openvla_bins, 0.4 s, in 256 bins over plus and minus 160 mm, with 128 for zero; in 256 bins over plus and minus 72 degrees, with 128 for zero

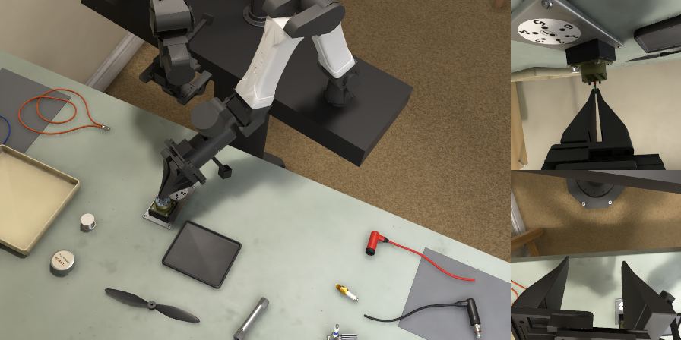R -152 -200 1474, -4 53 84, 83 49 -27, 75. L -191 51 1348, -76 65 -1, 59 68 -43, 3. Camera 1225, 8 -56 -82

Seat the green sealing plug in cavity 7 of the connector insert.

128 128 128 128 128 128 255 130 127 129 128 128 128 7
